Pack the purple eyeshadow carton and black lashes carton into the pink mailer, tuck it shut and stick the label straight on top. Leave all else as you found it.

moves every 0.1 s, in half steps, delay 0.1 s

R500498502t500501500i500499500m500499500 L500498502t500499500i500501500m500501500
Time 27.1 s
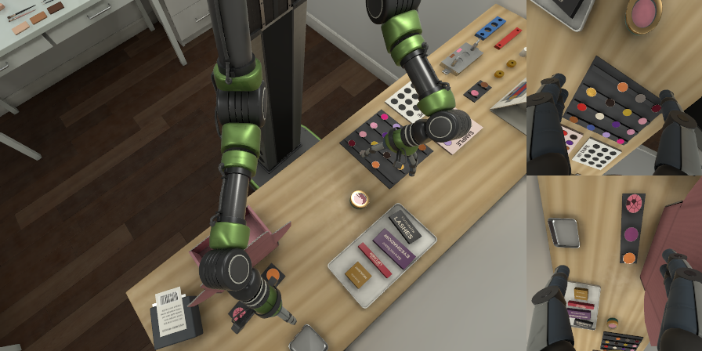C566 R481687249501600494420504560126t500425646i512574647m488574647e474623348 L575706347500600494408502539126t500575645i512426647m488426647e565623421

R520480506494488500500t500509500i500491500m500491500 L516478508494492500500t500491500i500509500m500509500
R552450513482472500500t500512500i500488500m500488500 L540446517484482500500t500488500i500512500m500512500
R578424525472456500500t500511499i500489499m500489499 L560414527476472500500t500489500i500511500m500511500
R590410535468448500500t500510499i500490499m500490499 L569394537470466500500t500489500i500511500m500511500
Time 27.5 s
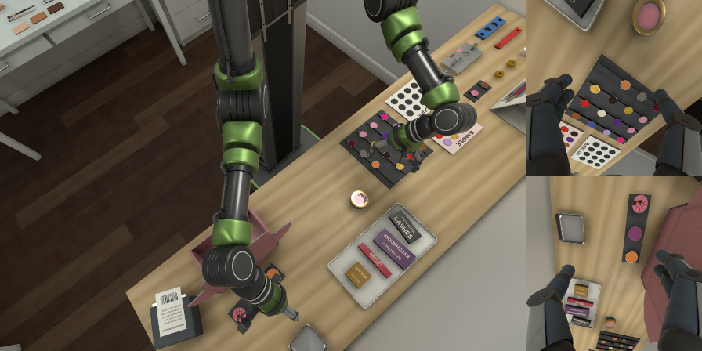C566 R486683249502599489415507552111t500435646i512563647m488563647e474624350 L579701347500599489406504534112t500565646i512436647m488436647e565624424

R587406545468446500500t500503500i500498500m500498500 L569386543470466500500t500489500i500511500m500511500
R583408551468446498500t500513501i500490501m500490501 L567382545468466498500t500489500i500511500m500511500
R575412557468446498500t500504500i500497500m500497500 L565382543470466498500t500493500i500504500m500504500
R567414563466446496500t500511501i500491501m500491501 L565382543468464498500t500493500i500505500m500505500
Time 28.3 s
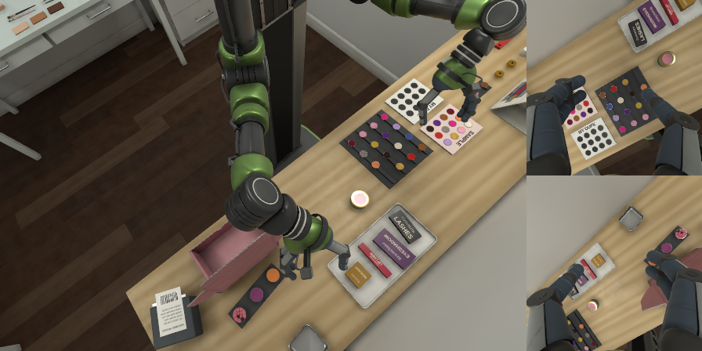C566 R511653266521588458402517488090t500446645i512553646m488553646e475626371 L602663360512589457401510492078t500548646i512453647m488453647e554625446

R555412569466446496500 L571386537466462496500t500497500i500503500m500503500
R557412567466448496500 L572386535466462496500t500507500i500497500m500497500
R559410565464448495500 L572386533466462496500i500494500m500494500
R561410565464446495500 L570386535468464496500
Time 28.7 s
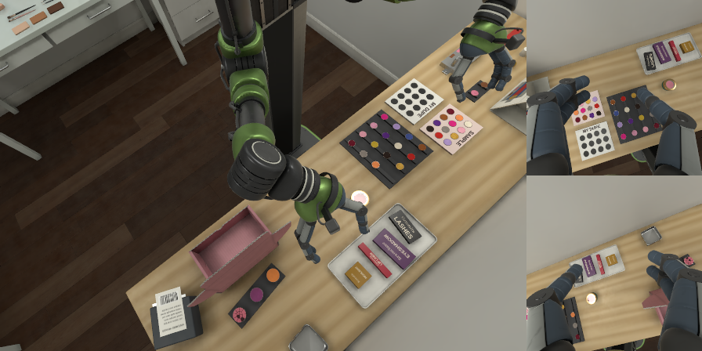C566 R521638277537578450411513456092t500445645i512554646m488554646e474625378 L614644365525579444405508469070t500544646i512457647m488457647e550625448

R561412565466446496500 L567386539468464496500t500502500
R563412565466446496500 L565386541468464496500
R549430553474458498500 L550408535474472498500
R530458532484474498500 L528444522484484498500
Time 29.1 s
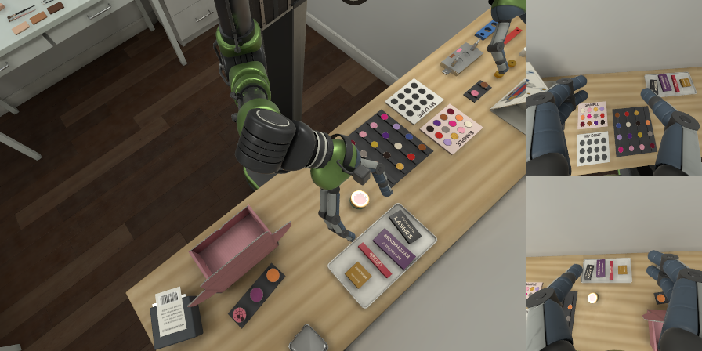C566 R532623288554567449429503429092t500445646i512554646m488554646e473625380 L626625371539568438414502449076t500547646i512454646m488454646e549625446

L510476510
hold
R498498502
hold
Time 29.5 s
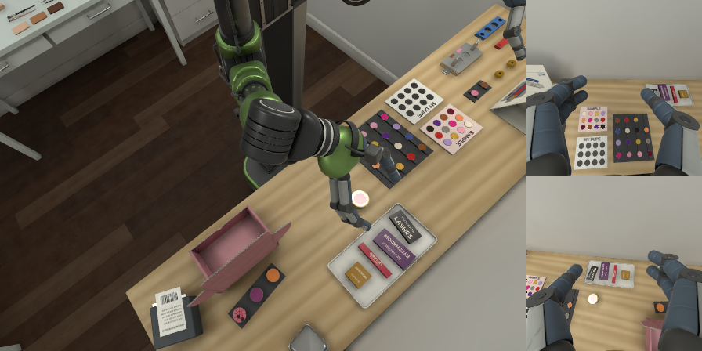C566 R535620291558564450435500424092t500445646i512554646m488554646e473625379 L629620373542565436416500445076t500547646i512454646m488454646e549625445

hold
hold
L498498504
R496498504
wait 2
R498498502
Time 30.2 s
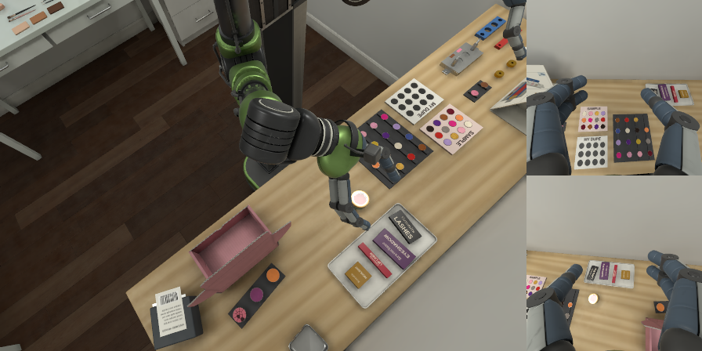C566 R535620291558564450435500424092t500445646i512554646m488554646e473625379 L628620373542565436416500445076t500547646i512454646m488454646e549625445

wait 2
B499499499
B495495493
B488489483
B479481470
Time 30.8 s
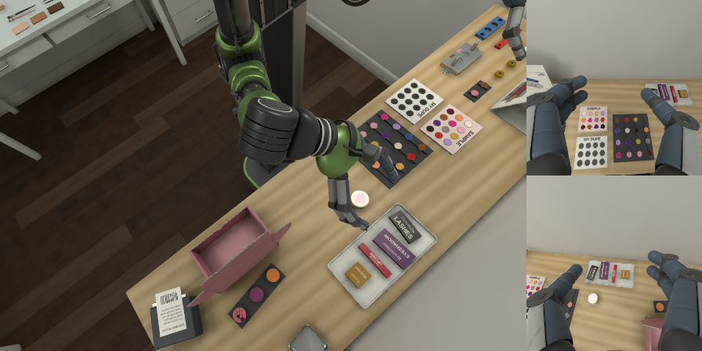C566 R534620291558564450434500425092t500445646i512554646m488554646e472625379 L628620372541565436416500446076t500547646i512454646m488454646e548625445

B470474459
B462467449
B456462442
B451459436
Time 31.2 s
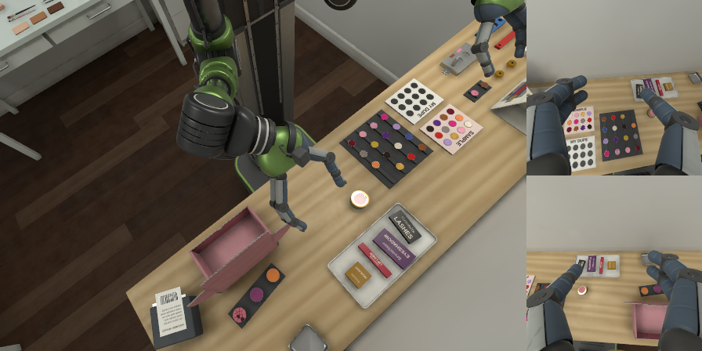C566 R504620290552564444426500433092t500445646i512554646m488554646e452625386 L607620361534565432410500456076t500547646i512454646m488454646e535625442

B449458432
B448457430
B448458431
B450459433
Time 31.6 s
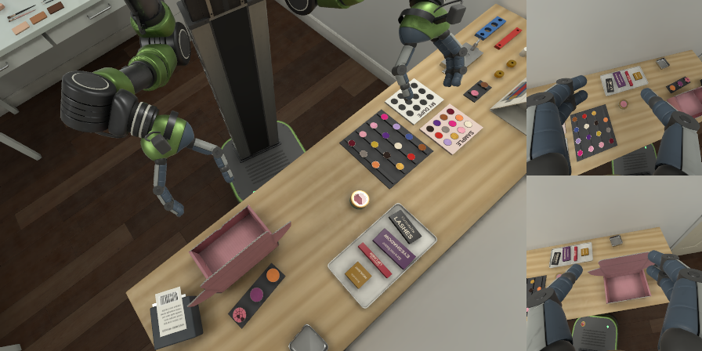C566 R450620298540564435415501448092t500445646i512554646m488554646e419625401 L565620347520565426404500474076t500547646i512454646m488454646e512625441

B454462438
B460466445
B466471455
B474477465
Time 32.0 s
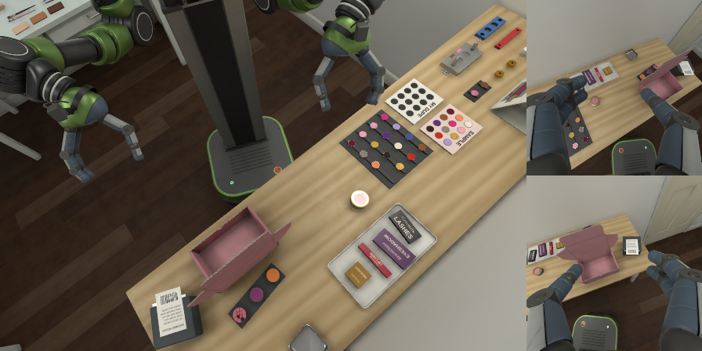C566 R403620315528564428407501464092t500445646i512554646m488554646e392625421 L525619343507565424400500492076t500547646i512454646m488454646e491625443

B483485476
B492493488
hold
hold
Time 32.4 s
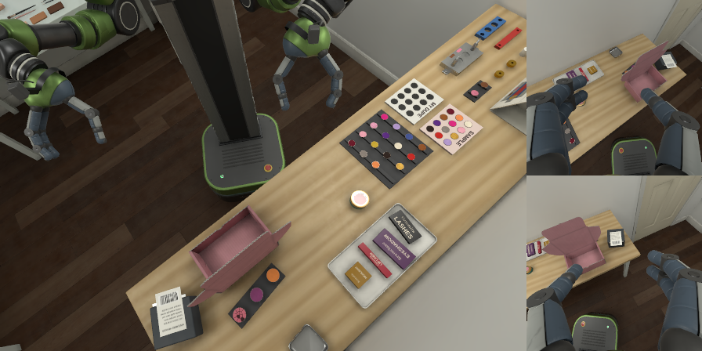C566 R385619325522564426404501472092t500445646i512554646m488554646e382625432 L508619343501564424400500499076t500547646i512454646m488454646e482625446

hold
hold
hold
hold
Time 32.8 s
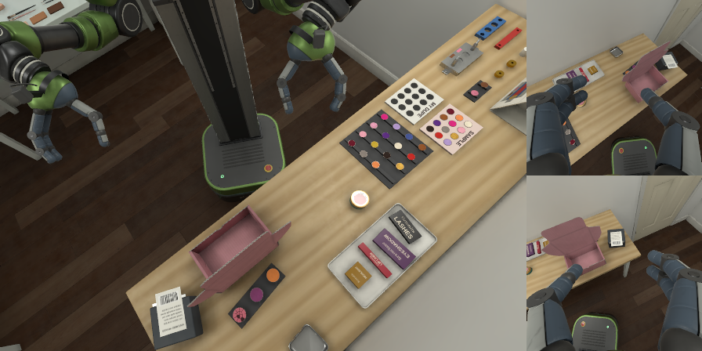C566 R387620323522564427404500472092t500445646i512554646m488554646e382625431 L511620342500565424400500499076t500547646i512454646m488454646e482625446

hold
hold
hold
R503500501
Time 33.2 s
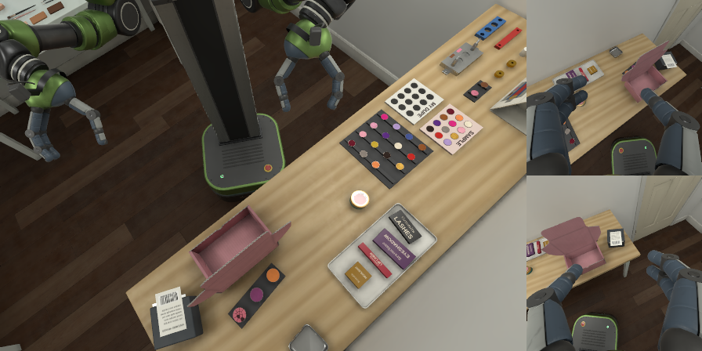C566 R386620324522564426404500472092t500445646i512554646m488554646e382625431 L509620343501565424400500499076t500547646i512454646m488454646e482625446

R499506503e500506500 L501506502e500506500
R498514504e500516500 L498514504e500516500
R498526504e500530500 L498526504e500530500
R499538503e500542500 L498538504e500542500
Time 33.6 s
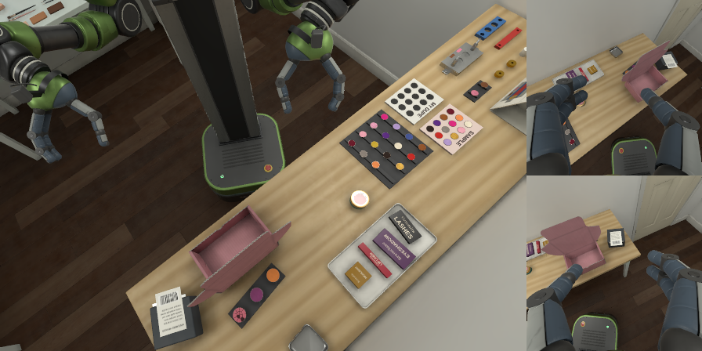C566 R386621324522564427404500472092t500445646i512554646m488554646e382626432 L510621342501565424400500499076t500547646i512454646m488454646e482626446

R501550502e501550502 L499550503e498550501
R501562502e501552506 L501562502e496552505
R501562502e501552506 L501562502e496552505
R499558503e502552503 L499558503e498552504
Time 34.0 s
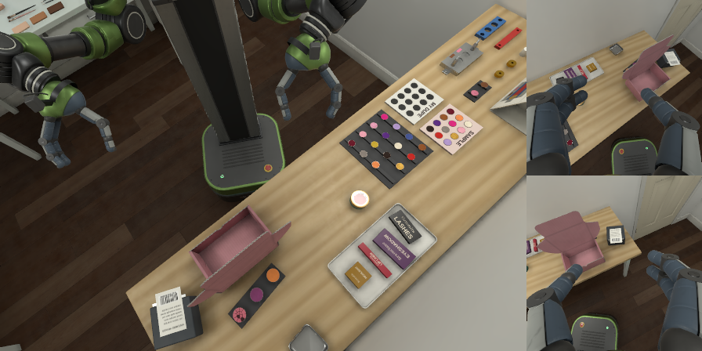C566 R386629324522564427404500472092t500445646i512554646m488554646e382633432 L510629342501565424400500499076t500547646i512454646m488454646e482633446

R499556503e501552502 L499556503e499552503
R498552504e500554500 L499552503e500554500
R499552503e500554500 L499552503e500554500
R499552503e500554500 L499554503e500554500
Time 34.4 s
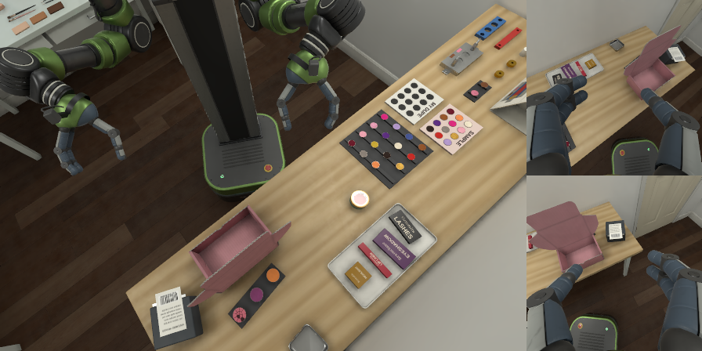C566 R386639324522564427404500472092t500445646i512554646m488554646e383642432 L510639342501565424400500499076t500547646i512454646m488454646e481642447

R501552502e500554500 L499552503e500554500
R499554503e500554500 L499554503e500554500
R499552503e499554498 L499550503e502554499
R499552503e500554500 L499552503e500554500
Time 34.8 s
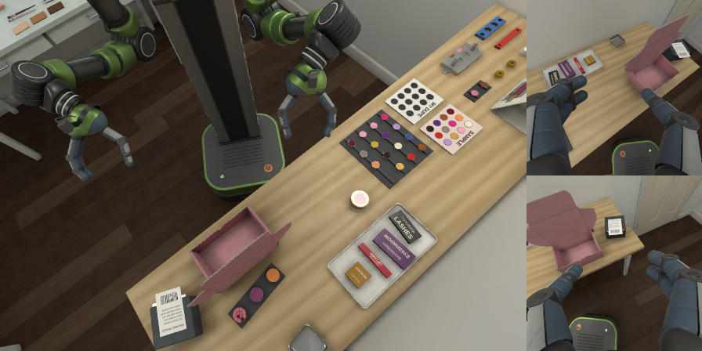C566 R386648324522564427404500472092t500445646i512554646m488554646e383651432 L510648342501565424400500499076t500547646i512454646m488454646e481651447

R499550503e499554498 L499550503e502554499
R499552503e499554498 L501552502e500554500
R499552503e500554500 L501552502e500554500
R499552503e500554500 L501552502e500554500
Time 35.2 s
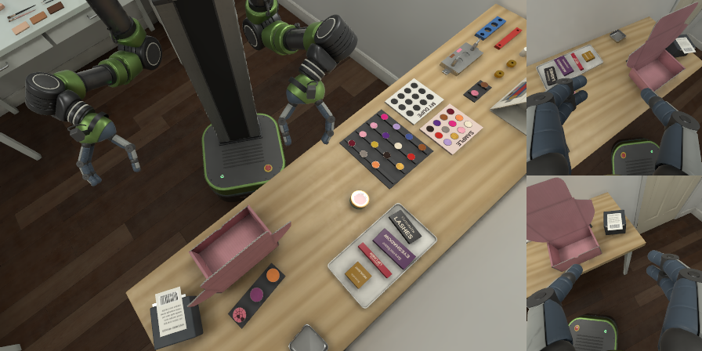C566 R386656324522564427404500472092t500445646i512554646m488554646e383660432 L510656342501565424400500499076t500547646i512454646m488454646e481660447

R501552502e499554498 L499552503e500554500
R501552502e499554498 L499552503e500554500
R500554500e500554500 L499554503e500554500
R498552501e500554500 L499554503e500554500
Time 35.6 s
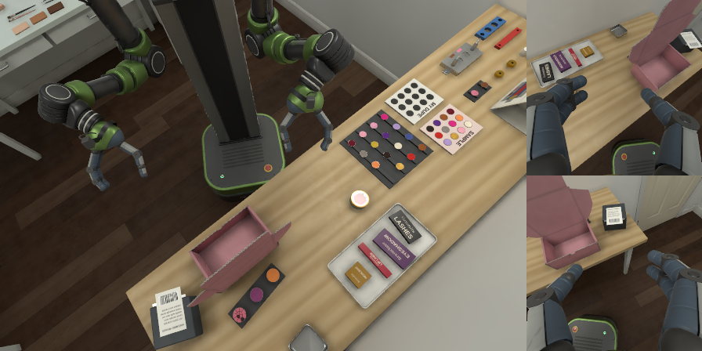C566 R386665324522564427404500472092t500445646i512554646m488554646e383669432 L510665342501565424400500499076t500547646i512454646m488454646e481669447

R499552503e500554500 L499552503e500554500
R499548503e499554498 L499548503e502554499
R499542503e499554494 L499542503e504554495
R499532503e497546492 L501532502e506546494
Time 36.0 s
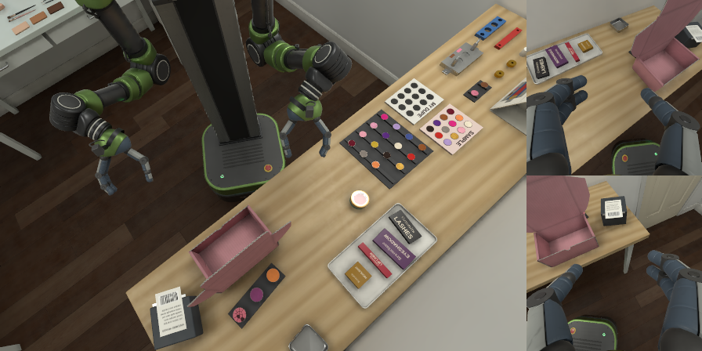C566 R386674324522564427404500472092t500445646i512554646m488554646e383678432 L510674343501565424400500499076t500547646i512454646m488454646e481678447

R499520503e499530494 L500520500e504530495
hold
hold
L499500503
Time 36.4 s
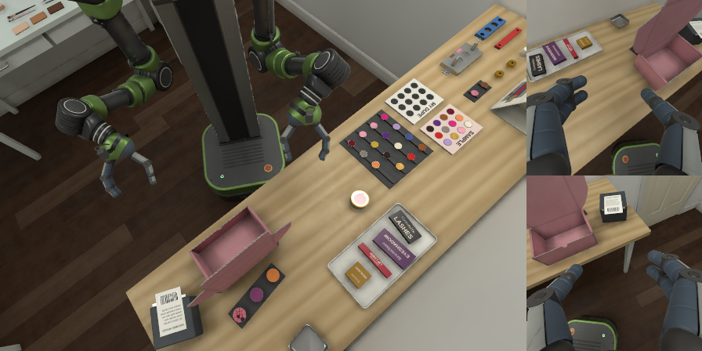C566 R386679324522564427404500472092t500445646i512554646m488554646e382684431 L510679342500565424400500499076t500547646i512454646m488454646e482684446

hold
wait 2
L538512486502492499500t500495500i500505500m500505500
L577524468503484498500
L608536454506478499500t500495500i500505500m500505500
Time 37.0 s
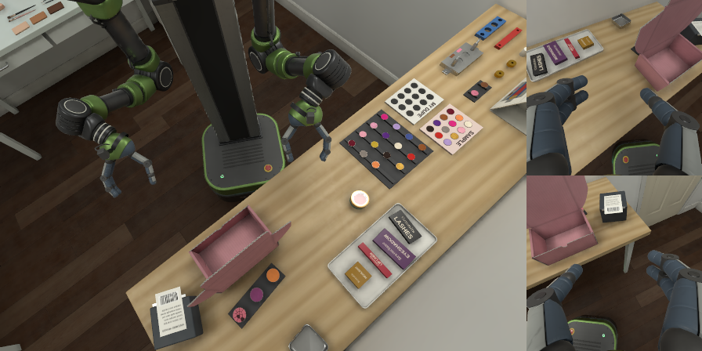C566 R386679324522564427404500472092t500445646i512554646m488554646e382684432 L512680341502565424400500497072t500545646i512456646m488456646e482684445

L615542447508478497500i500502500m500502500
L614546440508476497500t500492499i500506500m500506500
L608548435507476496500t500498500i500502500m500502500
L601550432507474496500t500501500
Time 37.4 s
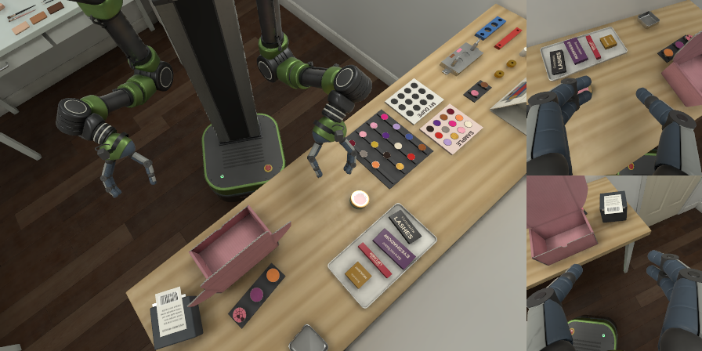C566 R386679324522564427404500472092t500445646i512554646m488554646e382684432 L531687332512568428401502485060t500539645i512461646m488461646e490685436

L595554426507476496500t500503500i500499500m500499500
L589556420507476496500i500499500m500499500
L583560415507476496500i500499500m500499500
L580560410507474496500
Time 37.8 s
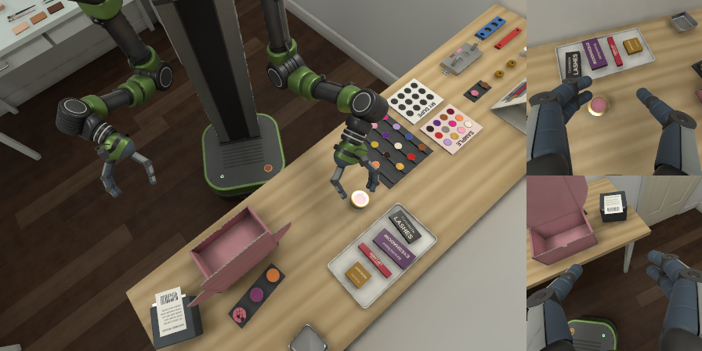C566 R386679324522564427404500472092t500445646i512554646m488554646e382684432 L548696319523571433404504471063t500541645i512461646m488461646e498683426

L576558407507474496500
L574556404507474496500
L572554403507476496500
L568552405505476497500
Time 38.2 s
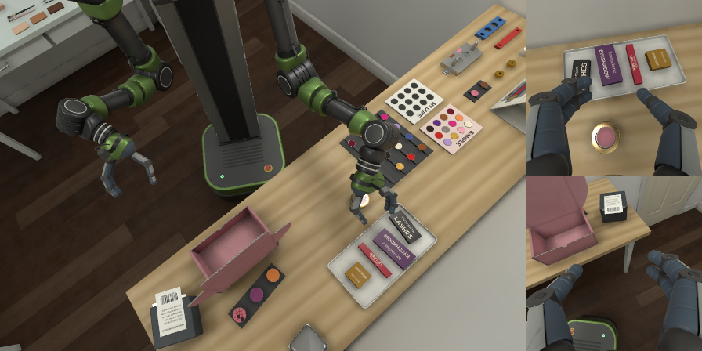C566 R386679324522564427404500472092t500445646i512554646m488554646e382684432 L561706304534573440410508458063t500541645i512461646m488461646e506680414

L565552412505478497500
L553550427503482498500
L542548443503486498500
L530546458503488498500
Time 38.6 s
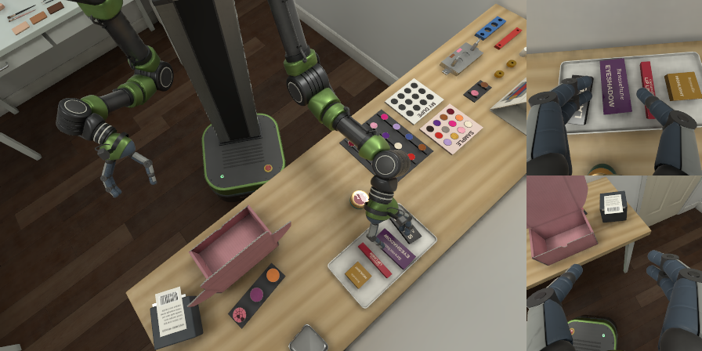C566 R386679324522564427404500472092t500445646i512554646m488554646e382684432 L572715289541574447415510448063t500541645i512461646m488461646e514673400

L522542467
R498498501 L513528480501494497500
hold
hold
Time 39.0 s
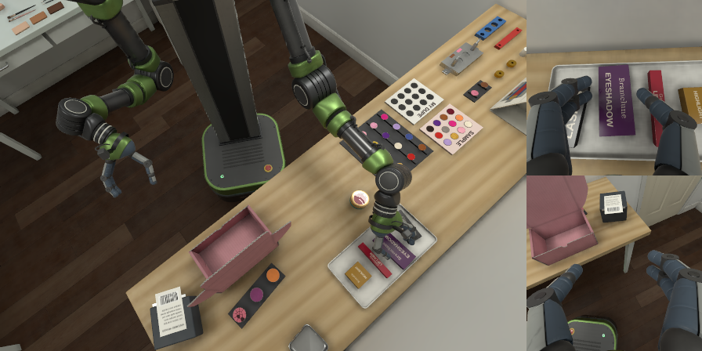C566 R386679324522564427404500472092t500445646i512554646m488554646e382684432 L577722284545574450418512444063t500541645i512461646m488461646e518668393

hold
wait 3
L497498499
hold
hold
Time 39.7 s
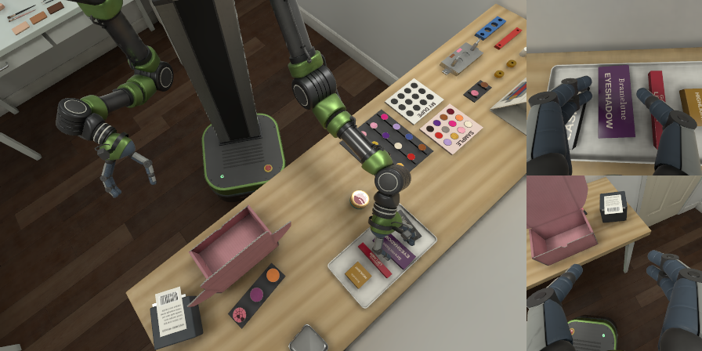C566 R386679324522564427404500472092t500445646i512554646m488554646e382684432 L576722284545574450418512444063t500541645i512461646m488461646e518668393

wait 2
L500502500
L500506500
L502510499500502500500
L500512500
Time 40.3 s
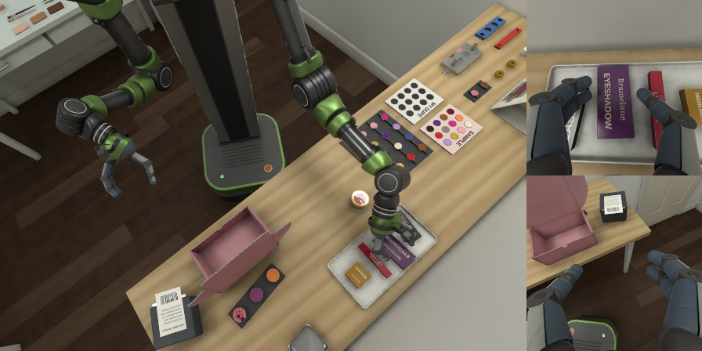C566 R386679324522564427404500472092t500445646i512554646m488554646e382684432 L576723283545574450418512444063t500541645i512461646m488461646e518667392

L500512500
L498512501
L498512501
L498512501
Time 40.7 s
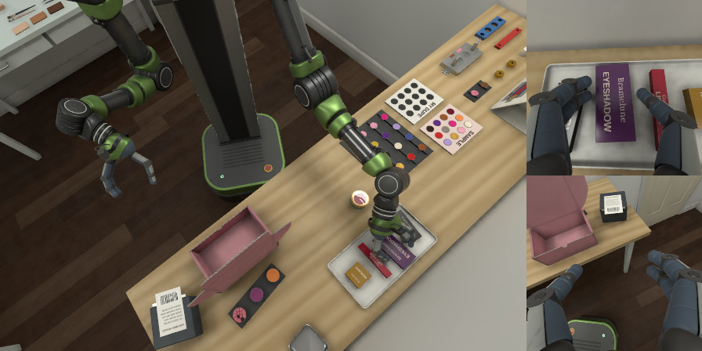C566 R386679324522564427404500472092t500445646i512554646m488554646e382684432 L577725283545574450418512444063t500541645i512461646m488461646e519667392

L499514503
hold
L499506503
hold
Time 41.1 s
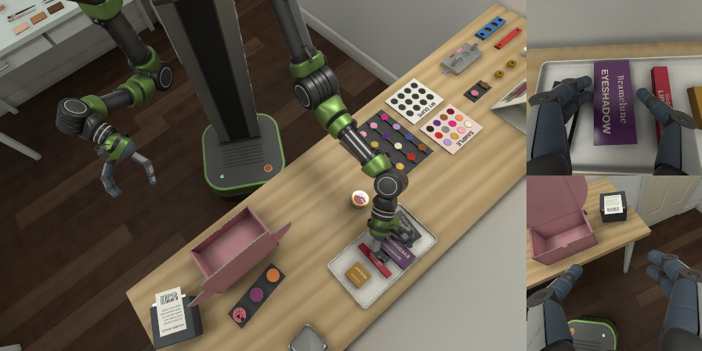C566 R386679324522564427404500472092t500445646i512554646m488554646e382684432 L577727283545574450418512444063t500541645i512461646m488461646e519666391

L498498501
hold
hold
hold
